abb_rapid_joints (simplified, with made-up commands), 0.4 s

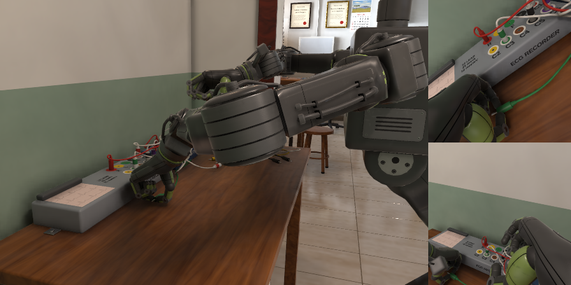R joints 91 37 -91 131 25 -63 113, 453 32 213, 28 59 -76, 92 6 38, 21, tips 17 22 107, 17 72 108, 6 44 74, -10 40 66, -21 39 60. L joints 72 55 -90 111 42 -58 69, 504 199 -1, -1 -8 -100, -100 5 1, 1, tips 18 -35 105, 19 -57 107, 7 -45 63, -10 -42 56, -22 -42 51. Torso joints 337. Base. Camera 128 896 333, 31 -92 -23, -95 -32 1
T_ROB_R: MoveAbsJ [90.7,37.1,-90.9,131.2,24.5,-63.2,113.4], v10, fine, tool0;
T_ROB_R: g_MoveTo 21.1;
T_ROB_R: Set_thumb [16.6,21.6,107.3];
T_ROB_R: Set_index [16.6,71.9,107.5];
T_ROB_R: Set_middle [6.2,43.6,74.3];
T_ROB_R: Set_ring [-9.6,40.1,66.3];
T_ROB_R: Set_little [-21.1,39.3,59.7];
T_ROB_L: MoveAbsJ [71.7,54.5,-90.2,110.7,42.3,-57.8,68.5], v10, fine, tool0;
T_ROB_L: g_MoveTo 0.8;
T_ROB_L: Set_thumb [17.5,-34.8,105.5];
T_ROB_L: Set_index [18.6,-56.6,107.2];
T_ROB_L: Set_middle [6.7,-44.7,63.0];
T_ROB_L: Set_ring [-10.3,-42.3,56.3];
T_ROB_L: Set_little [-21.8,-41.8,51.2];
Set_torso [336.9];
Set_base [0.0,0.0,0.0];

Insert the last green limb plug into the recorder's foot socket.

T_ROB_R: g_MoveTo 21.7;
T_ROB_R: Set_thumb [16.5,21.3,106.5];
T_ROB_R: Set_index [16.3,72.7,107.4];
T_ROB_R: Set_middle [6.1,43.6,73.8];
T_ROB_R: Set_ring [-10.1,40.1,66.1];
T_ROB_R: Set_little [-20.5,38.8,59.7];
T_ROB_L: MoveAbsJ [77.2,56.7,-86.5,109.4,61.8,-57.6,56.4], v150, fine, tool0;
T_ROB_L: g_MoveTo 0.0;
T_ROB_L: Set_thumb [18.5,-42.3,102.2];
T_ROB_L: Set_index [19.6,-49.0,103.4];
T_ROB_L: Set_ring [-10.1,-42.2,56.4];
T_ROB_L: Set_little [-21.1,-40.9,51.8];
Set_base [-0.2,0.0,0.0];
